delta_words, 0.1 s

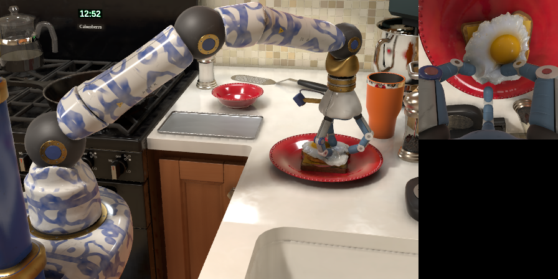R 269 580 1219, 1 100 0, 77 0 64, 44, tips 0 -31 133, 26 15 133, -26 15 132. Base. Camera 1539, -1 41 91, 100 3 0

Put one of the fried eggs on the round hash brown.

R right 2 up 13 near 2 open 1t500500500i500499500m500500500 B500500500
